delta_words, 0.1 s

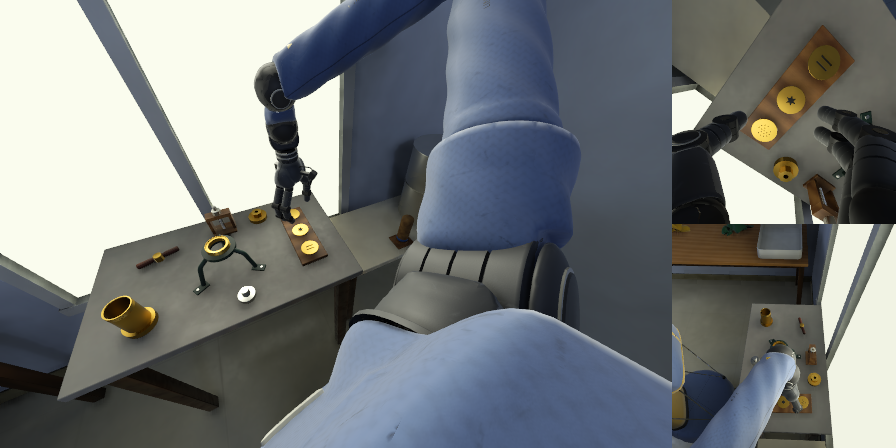R -130 490 563, 2 100 0, -45 1 -89, 91, tips 0 -61 177, 15 53 178, -15 53 178. Base. Camera 606, 0 71 70, 100 0 0

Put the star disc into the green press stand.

R right 3 down 45 near 13 ccw 3 close 2t500498500i500499500m500499500 B500500500
